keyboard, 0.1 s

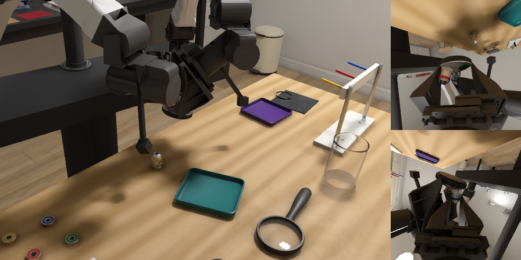R -38 381 754, 38 33 86, -92 18 34, 20. L -15 407 759, -76 58 -29, 28 -11 -95, 69. Camera 510, 3 52 85, 100 -6 0

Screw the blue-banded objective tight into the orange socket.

R> f1 s1 i1 e5 x3 L> a1 f1 w1 k1 q6 j1 x10
